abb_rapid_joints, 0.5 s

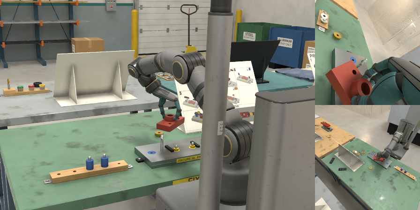R joints -14 41 -9 65 -22 106 138, 487 -23 126, -6 -7 -100, -67 -73 9, 31, tips 15 16 105, 20 60 105, 2 59 106. Torso joints 522. Base. Camera -766 652 578, 86 -43 -28, -44 -90 2
MoveAbsJ [-13.8,41.4,-8.8,65.0,-21.9,105.8,138.1], vmax, fine, tool0;
g_MoveTo 30.6;
Set_thumb [15.3,16.4,104.5];
Set_index [20.1,60.0,105.5];
Set_middle [2.4,59.2,105.7];
Set_torso [521.8];
Set_base [0.0,0.0,0.0];

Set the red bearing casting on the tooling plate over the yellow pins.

MoveAbsJ [-8.2,37.3,-14.4,78.7,0.3,106.6,166.8], vmax, fine, tool0;
g_MoveTo 15.8;
Set_thumb [17.3,57.4,85.5];
Set_index [17.5,38.8,98.4];
Set_middle [4.0,39.7,97.6];
